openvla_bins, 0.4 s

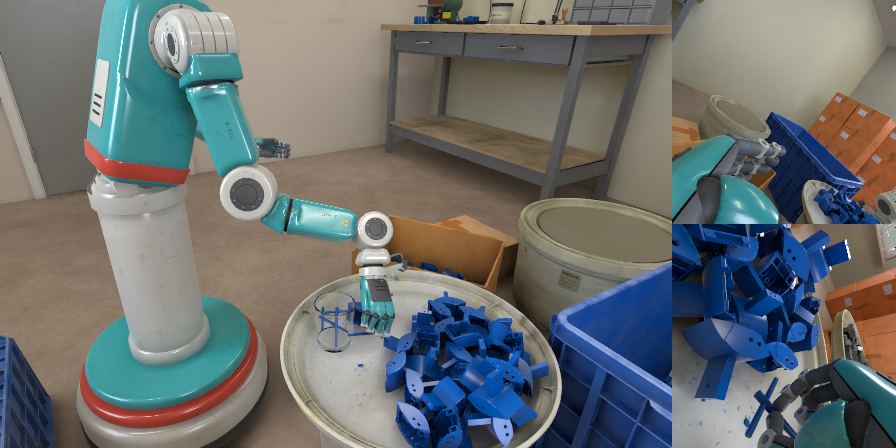R 61 176 665, -22 90 38, 33 43 -84, 0, tips 11 25 72, 13 36 73, 5 29 45, -6 27 40, -14 26 36. L -156 -183 1013, 37 39 -85, -93 18 -32, 63, tips 10 8 81, 14 -69 82, 3 -70 83, -8 -70 80, -19 -69 68. Camera 794, 0 -90 -44

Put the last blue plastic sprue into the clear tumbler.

124 107 122 144 126 86 0 128 128 128 128 128 128 128 128 128 128 128 128 128 128 128 128 128 128 128 128 128 255 128 128 128 128 128 128 128 128 128 128 128 128 128 128 128
